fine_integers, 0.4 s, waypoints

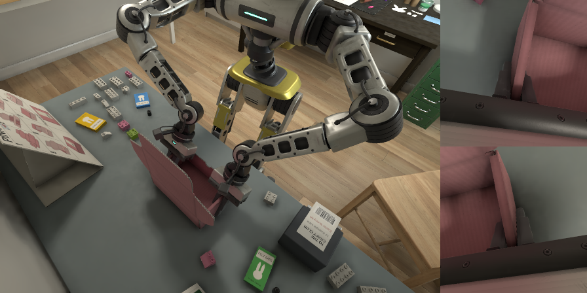R 491 -38 22, 52 -7 -85, -14 -99 0, 10. L 513 171 22, 51 -7 -86, -13 -99 0, 9. Base. Camera 764 325 699, -52 -33 -79, -58 81 5
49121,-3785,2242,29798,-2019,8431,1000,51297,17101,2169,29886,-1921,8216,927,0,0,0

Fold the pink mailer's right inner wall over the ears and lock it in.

49142,-3700,459,29746,-2101,8565,840,51336,17183,1486,29827,-1925,8578,661,-3,-4,8
